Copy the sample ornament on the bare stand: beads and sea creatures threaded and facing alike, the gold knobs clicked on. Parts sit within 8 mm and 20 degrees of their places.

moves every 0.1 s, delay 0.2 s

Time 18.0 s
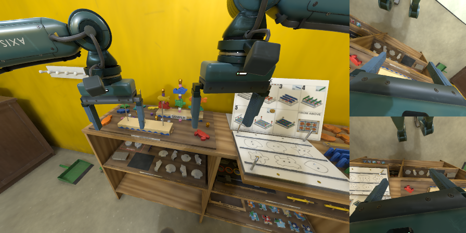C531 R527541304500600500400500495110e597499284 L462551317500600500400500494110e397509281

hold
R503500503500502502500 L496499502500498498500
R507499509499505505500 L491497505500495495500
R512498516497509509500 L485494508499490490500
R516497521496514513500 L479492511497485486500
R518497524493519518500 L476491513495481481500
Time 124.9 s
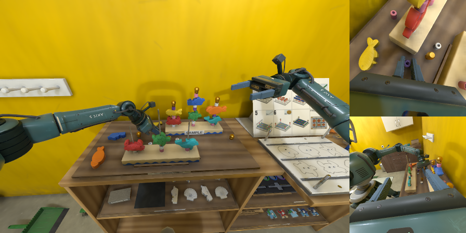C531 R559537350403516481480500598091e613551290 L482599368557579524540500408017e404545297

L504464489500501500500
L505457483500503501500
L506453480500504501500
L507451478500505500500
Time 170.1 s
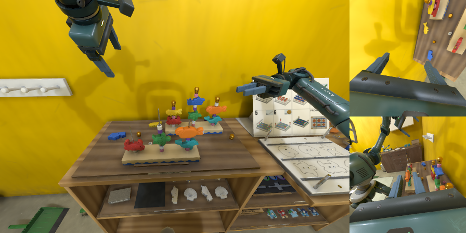C531 R559536350403516480480501598027e613549290 L450512353494574567490566426094e399495270

L457518523494523521500
L467532518493524521500
L477545512493524520500
L488553506494522517500
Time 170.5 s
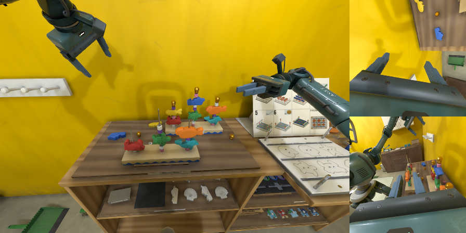C531 R559536350403516480480501598027e613549290 L431518363493579561449550430094e394502272

L496555501495520515500e488517501
L500556499495518513500e491515501
L501556499495517512500
L500557499495516511500
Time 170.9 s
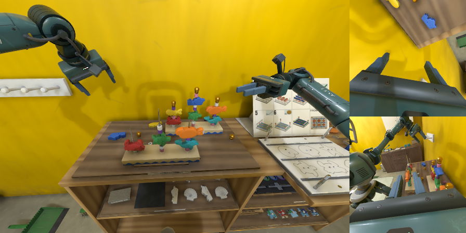C531 R559536350403516480480501598027e613549290 L426540365492582556420528447094e389510273

L500556499495515510500
L500556499496514509500
L500555500496513508500e498516506
L499551500497511507500e499514506
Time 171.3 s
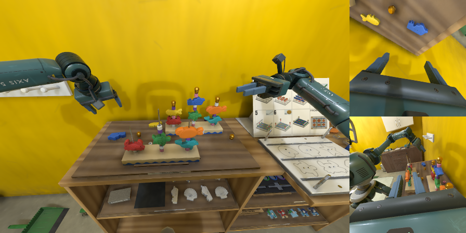C531 R559536350403516480480501598027e613549290 L427564364491585552407511466094e386518275

L500543500498509505500e500512506
L500533499498506504500
L500522499499504502500
L500511500499502501500
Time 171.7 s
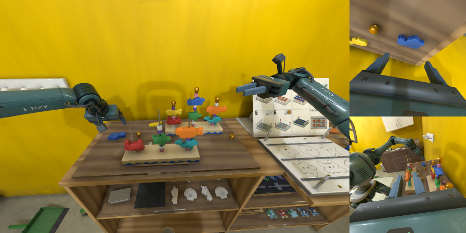C531 R559536350403516480480501598027e613549290 L426584364491586550402501480094e386524277

hold
L500500500
hold
hold
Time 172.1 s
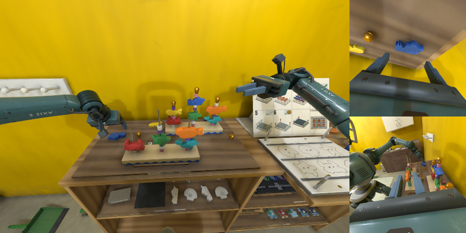C531 R559536350403516480480501598027e613549290 L426588364491587549402499483094e386526278

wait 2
L500507500
L500515499
L500521499500501500500
L500521499
L500518500
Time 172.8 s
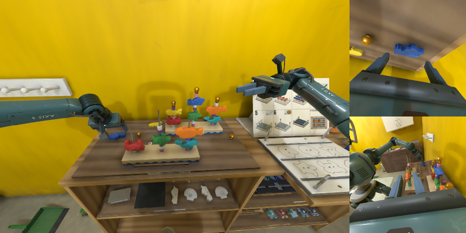C531 R559536350403516480480501598027e613549290 L426592364491587549401499483094e386527279

L500512500
L500506500
L500503500
hold
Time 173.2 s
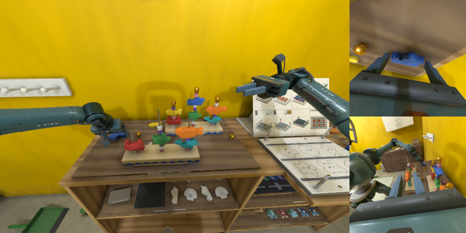C531 R559536350403516480480501598027e613549290 L426599364491587549401500484094e386530280

hold
L500500500501500500497
hold
L500500500500500500497
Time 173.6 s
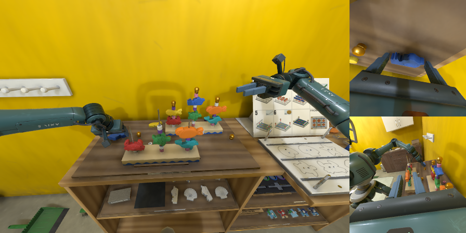C531 R559536350403516480480501598027e613549290 L426599364491587549401500483094e386531280

L500500500500500500497
L500500500500500500497
L500500500500500500497
L500500500500500500497
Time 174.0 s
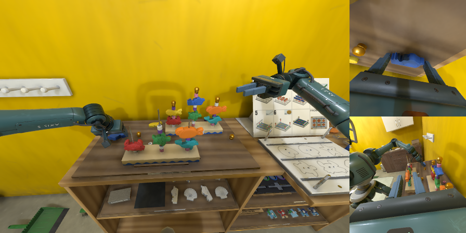C531 R559536350403516480480501598027e613549290 L426599364491586550401500484087e386531280

L500500500500500500497
L500500500500500500497
L500500500500500500497
hold
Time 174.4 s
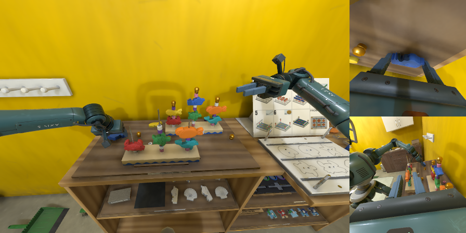C531 R559536350403516480480501598027e613549290 L426599364491586550401500484082e386531280

L500500500500500500497
L500500500500500500497
L500500500500500500497
L500500500500500500497
hold
L500500500500500500497
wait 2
L500491499
L501481498500499499500
L505471495502494496500
L509465490503488493500
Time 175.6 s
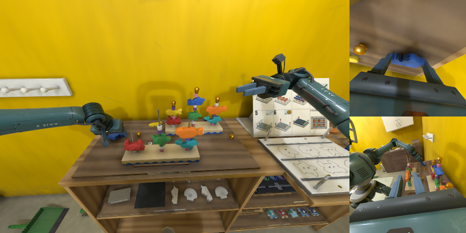C531 R559536350403516480480501598027e613549290 L426598363491586550401500484081e386530279

L513459486505481488500e496484489
L515455483507476484500
L515456483508474482500
L515458484508473481500
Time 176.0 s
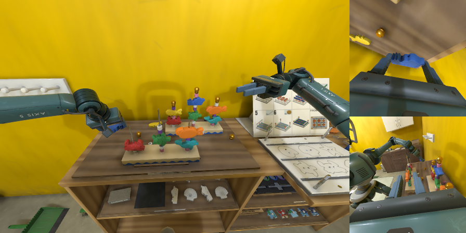C531 R559536350403516480480501598027e613549290 L431582359492584553408514464081e384525276

L514460486508473480500
L513462486508473479500
L512464487508473479500e500488493
L512465487508473478500e502487494
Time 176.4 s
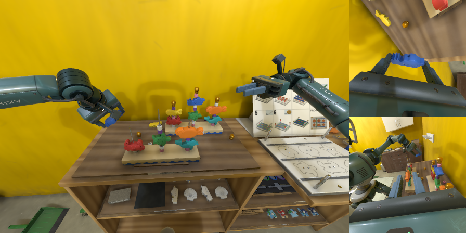C531 R559537350403516480480501598027e613549290 L437564353493579560436543436081e383521272

L512466487508474477500
L511467487508475477500
L511467488508475476500
L512468488508476476500
